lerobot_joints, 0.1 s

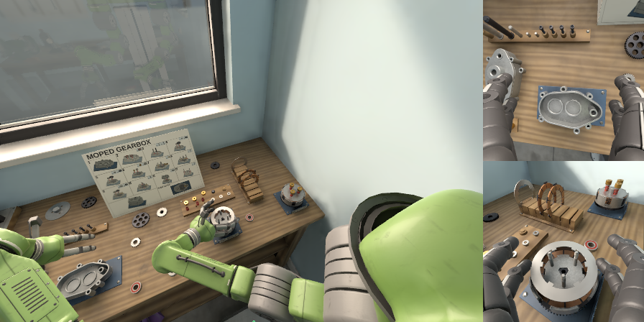R joints -46 -20 69 35 70 129 -34, 465 -111 97, 45 -79 -41, -87 -49 0, 114, tips 18 -66 147, 18 65 147, -18 54 149, -18 -54 148. L joints 26 -27 80 64 146 112 -152, 512 394 165, 40 14 -91, 3 -99 -15, 126, tips 18 74 147, 18 -74 147, -18 -74 147, -18 74 147. Torso joints 784. Base. Camera 106 -32 772, 64 -28 -72, -41 -91 0
{"right_j1.pos": -46.5, "right_j2.pos": -19.9, "right_j3.pos": 68.9, "right_j4.pos": 34.9, "right_j5.pos": 70.2, "right_j6.pos": 128.9, "right_j7.pos": -33.5, "right_grip.pos": 91, "right_thumb_x.pos": 18.4, "right_thumb_y.pos": -65.5, "right_thumb_z.pos": 146.6, "right_index_x.pos": 18.4, "right_index_y.pos": 64.9, "right_index_z.pos": 146.5, "right_middle_x.pos": -18.4, "right_middle_y.pos": 53.7, "right_middle_z.pos": 148.6, "right_ring_x.pos": -18.4, "right_ring_y.pos": -53.8, "right_ring_z.pos": 148.2, "left_j1.pos": 25.7, "left_j2.pos": -27.2, "left_j3.pos": 79.9, "left_j4.pos": 64.4, "left_j5.pos": 145.6, "left_j6.pos": 112.5, "left_j7.pos": -152.1, "left_grip.pos": 100, "left_thumb_x.pos": 18.4, "left_thumb_y.pos": 74.0, "left_thumb_z.pos": 146.6, "left_index_x.pos": 18.4, "left_index_y.pos": -74.1, "left_index_z.pos": 146.5, "left_middle_x.pos": -18.4, "left_middle_y.pos": -74.1, "left_middle_z.pos": 146.5, "left_ring_x.pos": -18.4, "left_ring_y.pos": 74.1, "left_ring_z.pos": 146.5, "t1.pos": 783.8, "forward.pos": 0.0, "left.pos": 0.0, "turn_left.pos": 0.0}

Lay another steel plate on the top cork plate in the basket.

{"right_j1.pos": -46.8, "right_j2.pos": -20.1, "right_j3.pos": 68.5, "right_j4.pos": 35.2, "right_j5.pos": 70.2, "right_j6.pos": 128.3, "right_j7.pos": -32.8, "right_grip.pos": 91, "right_thumb_x.pos": 18.4, "right_thumb_y.pos": -65.6, "right_thumb_z.pos": 146.6, "right_index_x.pos": 18.4, "right_index_y.pos": 64.7, "right_index_z.pos": 146.5, "right_middle_x.pos": -18.4, "right_middle_y.pos": 47.9, "right_middle_z.pos": 149.6, "right_ring_x.pos": -18.4, "right_ring_y.pos": -49.1, "right_ring_z.pos": 149.2, "left_j1.pos": 25.7, "left_j2.pos": -27.2, "left_j3.pos": 79.9, "left_j4.pos": 64.4, "left_j5.pos": 145.6, "left_j6.pos": 112.5, "left_j7.pos": -152.1, "left_grip.pos": 100, "left_thumb_x.pos": 18.4, "left_thumb_y.pos": 74.0, "left_thumb_z.pos": 146.6, "left_index_x.pos": 18.4, "left_index_y.pos": -74.1, "left_index_z.pos": 146.5, "left_middle_x.pos": -18.4, "left_middle_y.pos": -74.1, "left_middle_z.pos": 146.5, "left_ring_x.pos": -18.4, "left_ring_y.pos": 74.1, "left_ring_z.pos": 146.5, "t1.pos": 783.8, "forward.pos": 0.0, "left.pos": -0.2, "turn_left.pos": 0.0}
